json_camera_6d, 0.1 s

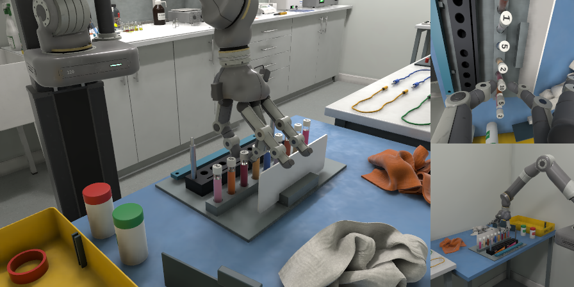R 60 14 728, 12 93 33, 70 15 -69, 20, tips 0 -23 175, 30 125 157, 0 21 178, -30 125 157. Camera 435, -2 -90 -42
{"arm": {"position": [0.060, 0.014, 0.728], "rotation": [0.700, -0.321, 0.639, 0.704, 0.155, -0.693], "gripper": 0.020, "thumb": [0.000, -0.023, 0.175], "index": [0.030, 0.125, 0.157], "middle": [0.000, 0.021, 0.178], "ring": [-0.030, 0.125, 0.157]}}

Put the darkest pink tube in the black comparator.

{"arm": {"position": [0.060, 0.014, 0.728], "rotation": [0.699, -0.321, 0.639, 0.704, 0.154, -0.693], "gripper": 0.013, "thumb": [0.000, -0.019, 0.175], "index": [0.030, 0.125, 0.157], "middle": [0.000, 0.017, 0.178], "ring": [-0.030, 0.125, 0.157]}}
